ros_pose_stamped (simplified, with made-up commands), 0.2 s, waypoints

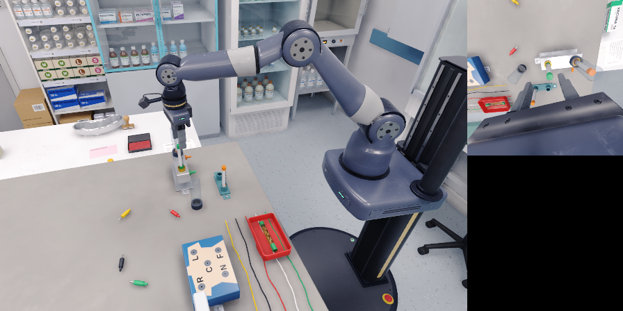R 667 -97 201, 0 0 -100, 28 -96 0, 53. Base. Camera 648 677 730, -16 -77 -61, -98 19 1
pose: {position: {x: 0.6672, y: -0.0972, z: 0.2011}, orientation: {x: 0.990, y: 0.143, z: 0.000, w: 0.001}}
gripper: {position: 0.0528}
base: {forward: 0.0000, left: 0.0000, turn_left: 0.000}

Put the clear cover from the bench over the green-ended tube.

pose: {position: {x: 0.6558, y: -0.0610, z: 0.2041}, orientation: {x: 0.972, y: 0.233, z: -0.001, w: 0.001}}
gripper: {position: 0.0555}
